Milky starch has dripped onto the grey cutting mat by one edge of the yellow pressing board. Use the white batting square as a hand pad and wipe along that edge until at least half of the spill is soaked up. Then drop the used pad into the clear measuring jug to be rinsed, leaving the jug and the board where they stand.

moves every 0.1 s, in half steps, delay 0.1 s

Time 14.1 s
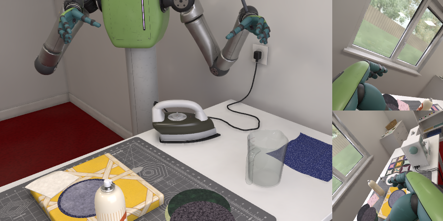C525 R427555538571535439433507426096t515488623i521606624m504606625r487607622l472604602e364605610 L560564528436532430433521571096t515512623i521394624m504394625r487393622l472396602e556621630

hold
Lm500502500
Li498500500m500519499r500511501l500502501
Li496500500m500544485r500542494l502524507
Li495500500m502554462r502563467l506554496
Lm502540457r503550448l507560468
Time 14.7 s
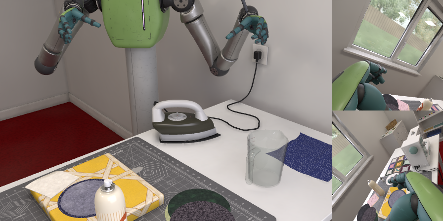C525 R427555538571535439433507426096t515488623i521606624m504606625r487607622l472604602e364605610 L560564528436532430433521571091t515512623i519395624m504417622r487411622l472403606e556621630

Li498500500m502517470l505537455
Ll501510466
Lm500501494l500500486
Li500501500m500500495r500499495l500499494
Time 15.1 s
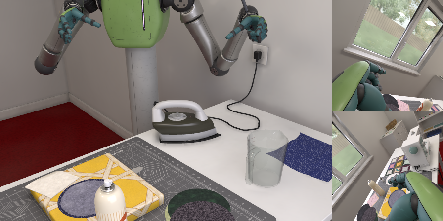C525 R427555538571535439433507426096t515488623i521606624m504606625r487607622l472604602e364605610 L560564528436532430433521571072t515512623i515395624m506457579r490461571l479462566e556621630

L486506495t500494501i500506501
L463516488502500498500t500489501i500511501
L440524480504500498500t500488501i500514501
L424530475506500499500t500487500i500514500
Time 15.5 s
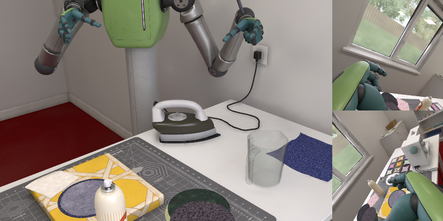C525 R427555538571535439433507426096t515488623i521606624m504606625r487607622l472604602e364605610 L555566526437534430433521571058t515504624i515404625m506457574r490460566l479461560e554622630

L414534470508502497500t500489500i500506500
L408538469508502497500t500494500i500504500
L408538469506500497500t500496500i500504500
L406540469508500497500t500491500i500512500m500500498r500500498l500500498
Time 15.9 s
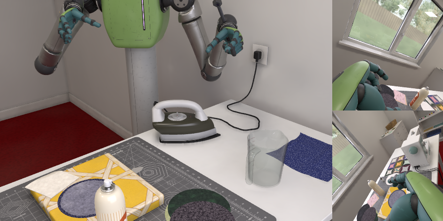C525 R427555538571535439433507426096t515488623i521606624m504606625r487607622l472604602e364605610 L536574519437538433434518573042t515492624i516414625m506457574r490460566l479461560e546625626

L405540467508502497500t500497500i500503500m500499500r500500499l500500499e460510480
L405540467508502499500t500501500i500497500m500500501r500500501e469506483
L406540469508502499500r500500501l501500501e480504482
L406538469508502497500e482502478
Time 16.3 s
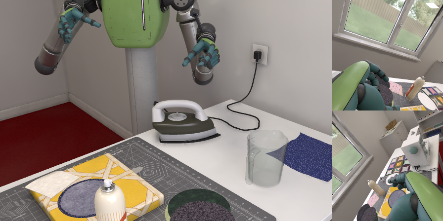C525 R427555538571535439433507426096t515488623i521606624m504606625r487607622l472604602e364605610 L516583512437543436434515574037t515489624i515418625m506456574r490460566l478461559e536628622

L406538469506500497500e488500473
L407538467506500497500e491498467
L408540469508502497500e487496463
L408540469508502499500e486494457
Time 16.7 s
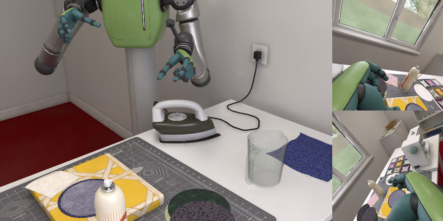C525 R427555538571535439433507426096t515488623i521606624m504606625r487607622l472604602e364605610 L498591506438548438435513575039t515490624i515416625m506457574r490460566l479461560e533628616

L406538469508502499500e486492453
L407540467508502497500e481490448
L407540467508500497500e479488446
L406538469508500497500e479484442
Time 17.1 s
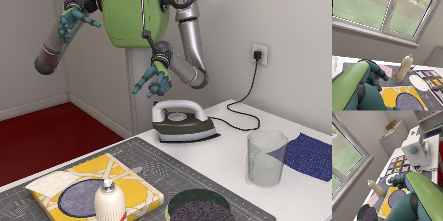C525 R427555538571535439433507426096t515488623i521606624m504606625r487607622l472604602e364605610 L475601498438553442436509576039t515491624i515416625m506457574r490460566l479461560e529627606

L406540469506502497500e473482441
L406540469508502499500e476476437
L406538469508502499500e481468428
L407538467508502497500e479460422
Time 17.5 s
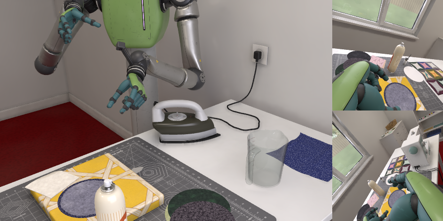C525 R427555538571535439433507426096t515488623i521606624m504606625r487607622l472604602e364605610 L457609492439557445437506577039t515491624i515416625m506457574r490460566l479461560e524623593

L409540467508502497500e473454423
L408540469508502497500e461454428
L411544468510500497500e439462448
L413548468513502495500
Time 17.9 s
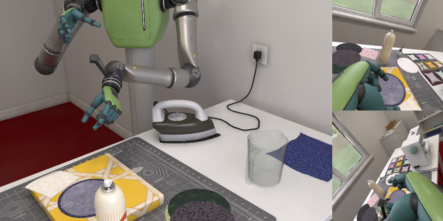C525 R427555538571535439433507426096t515488623i521606624m504606625r487607622l472604602e364605610 L437618485439561449437503578039t515491624i515416625m506457574r490460566l479461560e518613576

L414558470510502497500
L422566471
L434572474e429474491
L446574479e446464479
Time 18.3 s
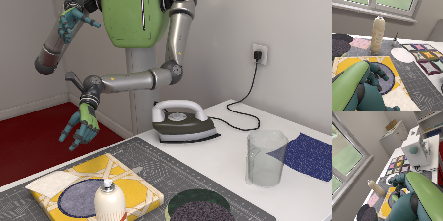C525 R427555538571535439433507426096t515488623i521606624m504606625r487607622l472604602e364605610 L417632477440565453438499578039t515491624i515416625m506457574r490460566l479461560e500608571

L459570482e454458474
L471562485e460460480
L483550490e463468486
L489540493e469474491
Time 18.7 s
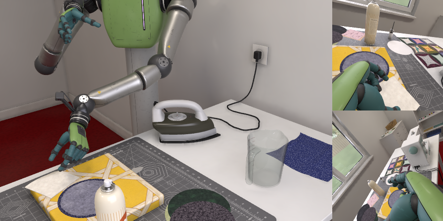C525 R427555538571535439433507426096t515488623i521606624m504606625r487607622l472604602e364605610 L410645473440565453438500578039t515491624i515416625m506457574r490460566l479461560e489599567

L494524495e478484496
hold
hold
hold
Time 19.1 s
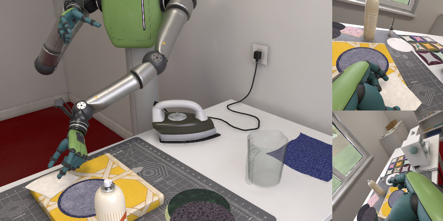C525 R427555538571535439433507426096t515488623i521606624m504606625r487607622l472604602e364605610 L408650472440565453438499578039t515491624i515416625m506457574r490460566l479461560e484595565

hold
L500504500
L500508500
L498510500e492492497
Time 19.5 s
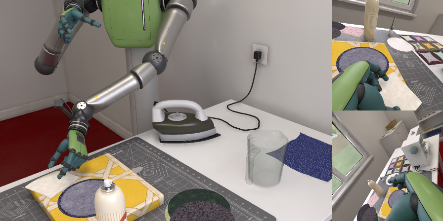C525 R427555538571535439433507426096t515488623i521606624m504606625r487607622l472604602e364605610 L409651472440565453438499578039t515491624i515416625m506457574r490460566l479461560e484595566

L498510500e492488495
L502510498500500498500e492490495
L502510498
L500510498
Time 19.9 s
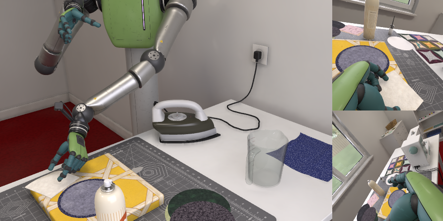C525 R427555538571535439433507426096t515488623i521606624m504606625r487607622l472604602e364605610 L408653472441565453438500578039t515491624i515416625m506457574r490460566l479461560e483594565

L498510500
L500510500
L502510500
L500510500
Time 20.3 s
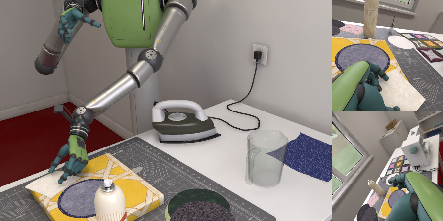C525 R427555538571535439433507426096t515488623i521606624m504606625r487607622l472604602e364605610 L409655471441566453438500578039t515491624i515416625m506457574r490460566l479461560e480593566

L500512500
L500510500
L500500500
L500498500l499500500
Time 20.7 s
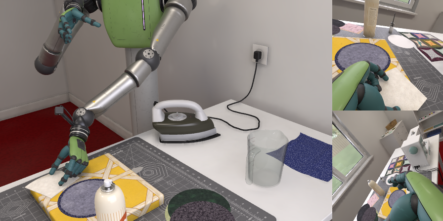C525 R427555538571535439433507426096t515488623i521606624m504606625r487607622l472604602e364605610 L409657471441566453438500578039t515491624i515416625m506457574r490460566l479461559e478592567

Ll499500500
hold
hold
hold
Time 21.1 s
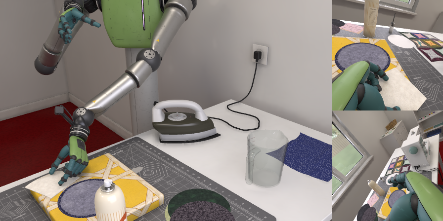C525 R427555538571535439433507426096t515488623i521606624m504606625r487607622l472604602e364605610 L409656471441566453438500578040t515491624i515416625m506457574r490460566l478461559e479593566

L500502500l501500500
hold
L500502500
hold
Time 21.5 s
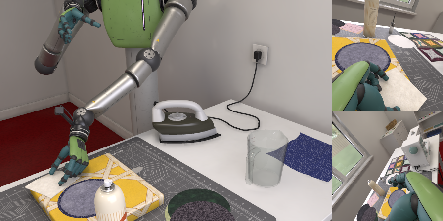C525 R427555538571535439433507426096t515488623i521606624m504606625r487607622l472604602e364605610 L409657471441566453438500578040t515491624i515416625m506457574r490460566l479461559e479593566

hold
Lt500497500i500503500
Lt500495500i500505500
Li500505500
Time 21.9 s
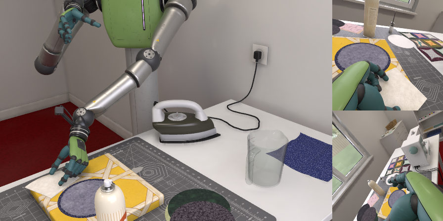C525 R427555538571535439433507426096t515488623i521606624m504606625r487607622l472604602e364605610 L409657471441566453438500578038t515489624i516418625m506457574r490460566l479461559e479593566

Lt500496500i500505500
Lt500497500i500505500
Lt500496500i500505500
Lt500496500i500505500
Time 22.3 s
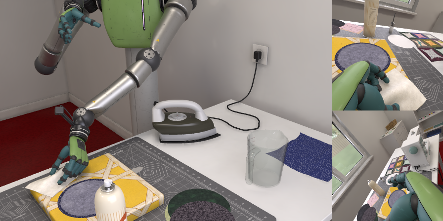C525 R427555538571535439433507426096t515488623i521606624m504606625r487607622l472604602e364605610 L409657471441566453438500578031t515485624i516423625m506457574r490460566l479461559e479593566

Lt499496500i499504500
Lt499496500i499504500
Lt500496500i500505500
Lt500495500i500505500
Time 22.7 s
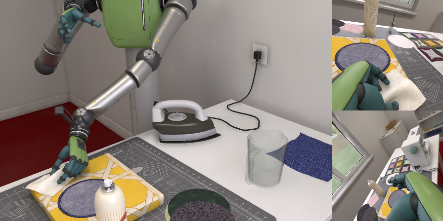C525 R427555538571535439433507426096t515488623i521606624m504606625r487607622l472604602e364605610 L409657471441566453438500578024t515481625i515428625m506457574r490460566l479461559e479593566

Lt500495500i500505500
Lt500495500i500505500
Lt499495500i500506500
Lt499495500i500506500
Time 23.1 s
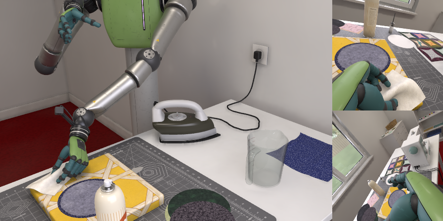C525 R427555538571535439433507426096t515488623i521606624m504606625r487607622l472604602e364605610 L409657471441566453438500578015t516475625i515434626m506457574r490460566l479461559e479593566

Lt499495500i500506500
Lt500494500i501506500
Lt500494500i501507500
Lt500494500i501507500
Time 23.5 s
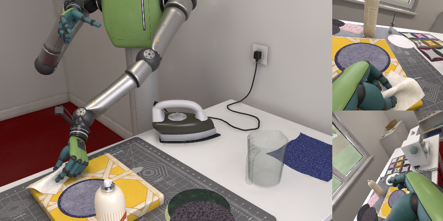C525 R427555538571535439433507426096t515488623i521606624m504606625r487607622l472604602e364605610 L409657471441566453438500578006t516469625i516441626m506457574r490460566l479461559e479593566

Lt499494499i500507499
Lt499494500i501507499
Lt499494500i501506499
Lt499494500
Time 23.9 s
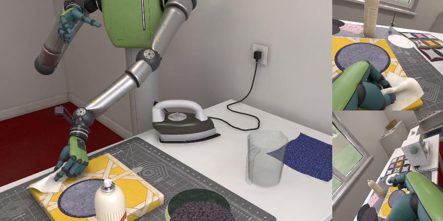C525 R427555538571535439433507426096t515488623i521606624m504606625r487607622l472604602e364605610 L409657471441566453438500578000t516464625i516447626m506457574r490460566l479461559e479593566

Lt499492499i501506498
Lt500488496i501509497m500500499
Lt502473489i505524489m500500497r500500498l500500498
Lt504460479i508537478r500500497
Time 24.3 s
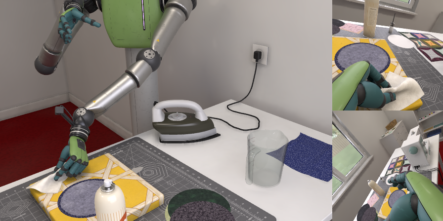C525 R427555538571535439433507426096t515488623i521606624m504606625r487607622l472604602e364605610 L409657471441566453438500578000t516463626i517449626m506457574r490460566l479461559e479593566

Lt505456475i509540474m500500497r500500497l500500497
Lm500500497r500500497
Lm500500497r500500497l501499498
L500502502500498500500m500500497r500500497l501499498e496494498
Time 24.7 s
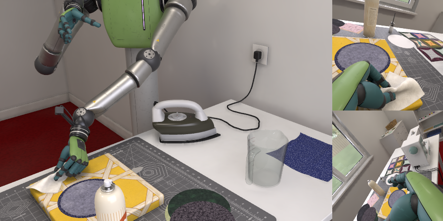C525 R427555538571535439433507426096t515488623i521606624m504606625r487607622l472604602e364605610 L409657471441566453438500578000t516462625i517449625m506457570r490460562l479461556e479593566

L500502502500496500500m500500497r500500497l500499498e494492497
Lm500500497r500500497l500500498e492492499
L500502500500498500500m500500497l500500498
L500502500500496500500m500500497r500499498l500499498
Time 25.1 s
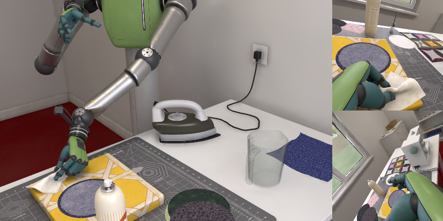C525 R427555538571535439433507426096t515488623i521606624m504606625r487607622l472604602e364605610 L409657472442566452437500577000t516462625i517449625m506456566r491460559l479460554e478591566

Lm500499498
L500500500500498500500l500499499
L500486500m500499499r499499499l500499499
L500468500t504460478i508537477
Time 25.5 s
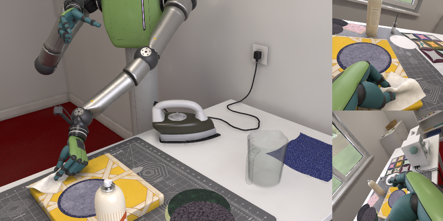C525 R427555538571535439433507426096t515488623i521606624m504606625r487607622l472604602e364605610 L409657472442566451435500576000t516462625i517449625m506456563r491459557l479459552e477591566

L504444500500502500500t503467485i506530484m500499498r499499499l500499499
L508426503500504500500t502475490i504522490r500499498l500500499
L525418512500504500500r500499499
L538422524t502471487i505526487m500500501r500498499
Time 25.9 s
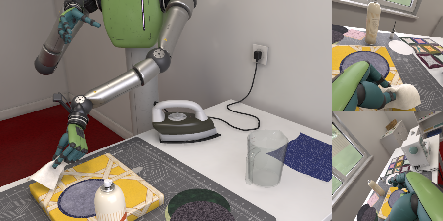C525 R427555538571535439433507426096t515488623i521606624m504606625r487607622l472604602e364605610 L409646472442566452436500577000t516462626i517449626m506455562r490458556l478458551e488592561

L538450524502488500500t503467485i506530484r500499500
L530476523502472500500t504463482i507533481
L526490525502464500500t505460479i508536478
L532494525502462500500t505457475i509539474l500500501
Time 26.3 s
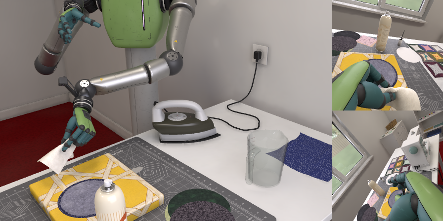C525 R427555538571535439433507426096t515488623i521606624m504606625r487607622l472604602e364605610 L418634477448566446427499569000t515462625i517450625m506455562r490457555l478458550e500594559

L542500528502460500500
L547506531502462498500
L549506535502462498500e497512512
L551508537502462498500e497512510
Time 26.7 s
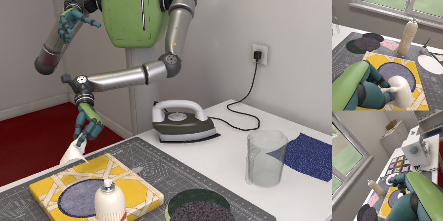C525 R427555538571535439433507426096t515488623i521606624m504606625r487607622l472604602e364605610 L426633483463567436413498549000t514462625i517449625m506455563r490457555l478458551e498597562

L551508537502462500500
L551508535502462500500
L551508535502460498500
L551508533502460498500t507458476
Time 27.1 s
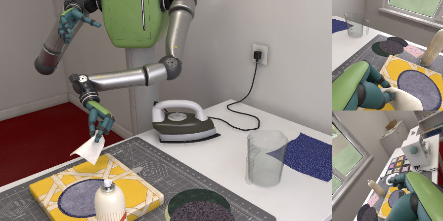C525 R427555538571535439433507426096t515488623i521606624m504606625r487607622l472604602e364605610 L440635491484569429402498520000t513461625i517449626m506454563r490457555l478458551e499600564

L547510533502462498500
L544510528502462498500e482520524
L536512523502462500500t507465482i507534480l501500500e466524537
L530516521502464500500t508465483e451530554
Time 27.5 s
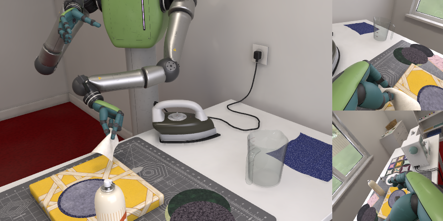C525 R427555538571535439433507426096t515488623i521606624m504606625r487607622l472604602e364605610 L450637498505570429400499491000t511461625i517449626m506454563r490457555l478458551e496604568

L534530523502468498500t509462480i508537477e461530555
L536546525502476498500t510459477i509540474e482526542
L530564519500488498500t509461479i508537477e508516517
L523578514t509465482i507533480e522508500
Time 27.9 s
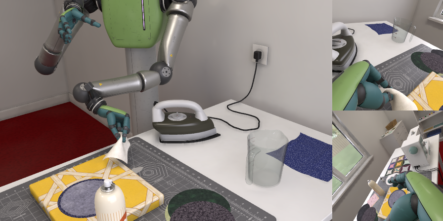C525 R427555538571535439433507426096t515488623i521606624m504606625r487607622l472604602e364605610 L457642503519571432404499472000t510460624i517449625m506454563r490457555l478458551e489610578

L515576507t507471487i505528485e510504501
L506564503t508467484i506531482e486506517
L498550502t509464481i507534479e476508524
L498536502t510460478i508537476e478506522
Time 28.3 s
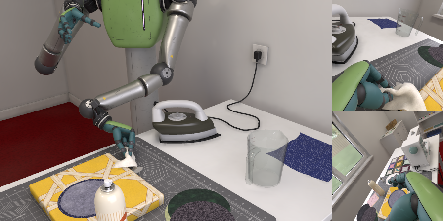C525 R427555538571535439433507426096t515488623i521606624m504606625r487607622l472604602e364605610 L460660505520571433404500471000t510460624i517450625m506454563r490457555l478458551e490612580

L500518500t509461479i507536477e487504513
L500506500i508537476
Lt508467484i506531482
Lt507474489i504524488m500500499r500499499l500500499
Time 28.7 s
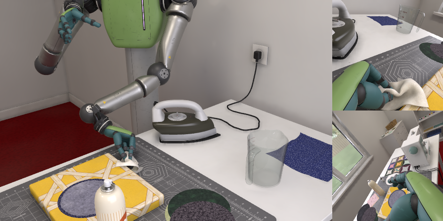C525 R427555538571535439433507426096t515488623i521606624m504606625r487607622l472604602e364605610 L460663505520571433404500471000t510460624i517450625m506454563r490457555l478458551e487612583

Lt506479492i503520491
hold
Lr500500501
Lt506478492m500500501l500500501
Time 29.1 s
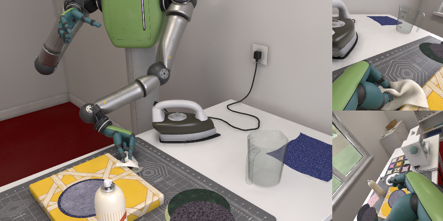C525 R427555538571535439433507426096t515488623i521606624m504606625r487607622l472604602e364605610 L460663505520571433404500471000t511461625i518450625m506455562r490456555l478458550e487612583

hold
L500502500
L502502496
L507502491
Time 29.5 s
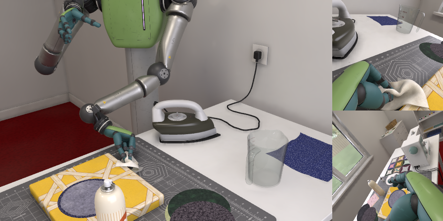C525 R427555538571535439433507426096t515488623i521606624m504606625r487607622l472604602e364605610 L460663505520571433404500471000t511461625i518450625m506454563r490456556l478458551e487612583

L511502487
L513504485
L516504481
L518502478
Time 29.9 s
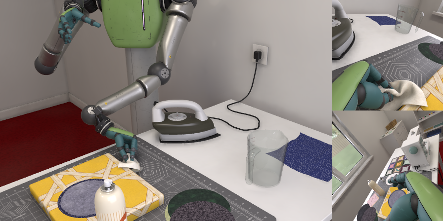C525 R427555538571535439433507426096t515488623i521606624m504606625r487607622l472604602e364605610 L462664502520571432404500471000t511461625i518450625m506454563r490456556l478458551e488612582

L521502474t507474489i504524488
L523502472t507470487i504528486
L523502472t508467484i506531482
L521502474t509463481i507534479
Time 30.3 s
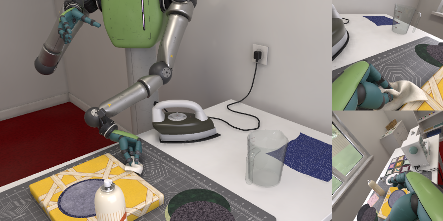C525 R427555538571535439433507426096t515488623i521606624m504606625r487607622l472604602e364605610 L467663496520571432404500471000t510461625i517450625m506454563r490456556l478458551e489610579

L521502474t510459478i508537476
L523502472t510457477i508539474
L523502474
L520502476t510458476
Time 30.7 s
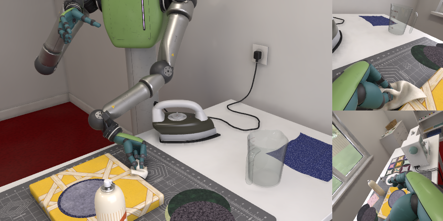C525 R427555538571535439433507426096t515488623i521606624m504606625r487607622l472604602e364605610 L472664490520571433404499471000t510460625i517450625m506454563r490456556l478458551e490609576

L516502477
L516502479
L514502483
L511502487
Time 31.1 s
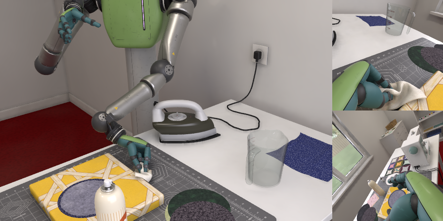C525 R427555538571535439433507426096t515488623i521606624m504606625r487607622l472604602e364605610 L475664486520571433404499471000t510460625i517450625m506454563r490456556l478458551e491607573

L500502500
L491500513
L482502522
L477502526
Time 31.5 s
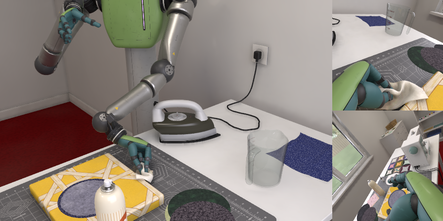C525 R427555538571535439433507426096t515488623i521606624m504606625r487607622l472604602e364605610 L475664486520571433404499471000t510460625i517450625m506454563r490456556l478458551e491607573

L477502528t509461480i507536477
L477502528t510458476i508539473
L477502528
L477502530
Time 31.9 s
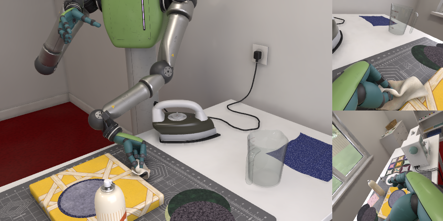C525 R427555538571535439433507426096t515488623i521606624m504606625r487607622l472604602e364605610 L470664492520571432404499471000t510460625i517450625m506454563r490456556l478458551e490609576

L477502530
L477502528
L477502528
L477502526
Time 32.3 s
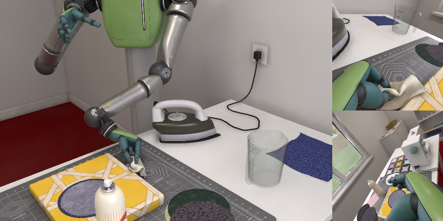C525 R427555538571535439433507426096t515488623i521606624m504606625r487607622l472604602e364605610 L465664498520571432404500471000t510460625i517450625m506454563r490456556l478458551e489611580

L482502522
L486502519
L491502511
hold
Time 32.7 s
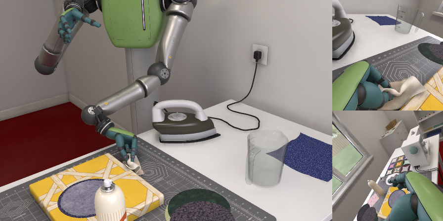C525 R427555538571535439433507426096t515488623i521606624m504606625r487607622l472604602e364605610 L462664502520571432404500471000t510460625i517450625m506454563r490456556l478458551e487612582

hold
hold
L500476500e513500493
L500450500e526500484
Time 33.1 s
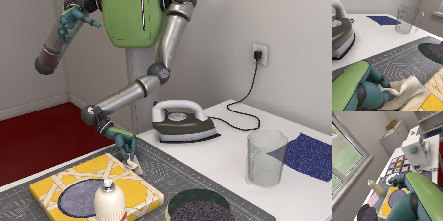C525 R427555538571535439433507426096t515488623i521606624m504606625r487607622l472604602e364605610 L462664502520571432404500471000t510460625i517450625m506454563r490456556l478458551e487612582

L502426500e539492468
L504414500
L514406495e511510509
L529402493e488524541
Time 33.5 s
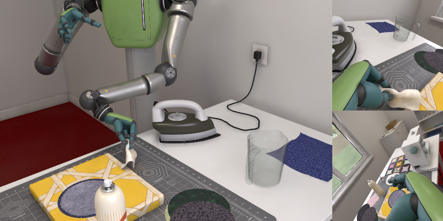C525 R427555538571535439433507426096t515488623i521606624m504606625r487607622l472604602e364605610 L463646502520571432404499471000t510460625i517450625m506454563r490456556l478458551e494611578

L551412491504502500500e496524540
L570420484506506501500e518518522
L584434480510510499500e538514506
L594446479514512499500e553510495
